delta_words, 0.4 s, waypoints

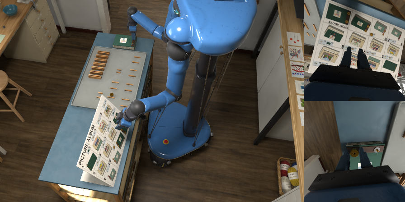R -128 1454 1522, 0 100 0, -2 0 -100, 31. L -174 1300 679, -50 87 3, -7 0 -100, 22. Base. Camera 1510, 0 84 54, 100 -1 0

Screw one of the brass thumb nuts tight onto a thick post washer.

R right 1 near 3 ccw 54 B500500500
